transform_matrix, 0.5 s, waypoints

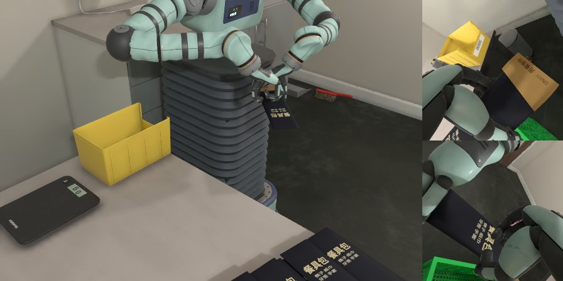R 412 -260 176, 0 0 -100, 77 64 0, 10, tips 15 24 90, 15 56 91, 5 36 62. L 364 -170 143, 3 -1 -100, 64 77 1, 68, tips 13 1 104, 18 -79 105, 4 -80 105. Camera 1056 -1166 737, -59 61 -53, 73 69 -1
right matrix: -0.642 0.766 0.004 0.412 0.767 0.642 0.000 -0.260 -0.003 0.003 -1.000 0.176; gripper: 0.010; thumb: 0.015 0.024 0.090; index: 0.015 0.056 0.091; middle: 0.005 0.036 0.062
left matrix: -0.766 0.642 0.031 0.364 0.642 0.766 -0.010 -0.170 -0.030 0.012 -0.999 0.143; gripper: 0.068; thumb: 0.013 0.001 0.104; index: 0.018 -0.079 0.105; middle: 0.004 -0.080 0.105

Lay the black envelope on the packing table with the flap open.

right matrix: -0.641 0.767 0.004 0.419 0.767 0.641 0.001 -0.244 -0.002 0.004 -1.000 0.170; thumb: 0.015 0.023 0.091; index: 0.015 0.055 0.091
left matrix: -0.647 0.762 0.036 0.356 0.761 0.647 -0.034 -0.168 -0.049 0.005 -0.999 0.131; gripper: 0.053; thumb: 0.013 -0.004 0.105; index: 0.017 -0.076 0.106; middle: 0.004 -0.078 0.105
